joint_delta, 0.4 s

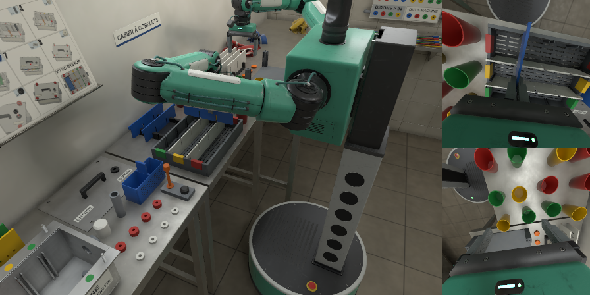R joints 109 55 -91 120 -73 97 -27, 475 -241 1108, -1 0 -100, 100 5 -1, 110. L joints 105 31 -106 119 -82 77 -92, 461 80 980, -1 0 -100, -4 100 0, 3. Torso joints 624. Base. Camera -105 993 1618, 40 -68 -61, -88 -48 -4

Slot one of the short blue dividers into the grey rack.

L496496496500489497505497 B500500500
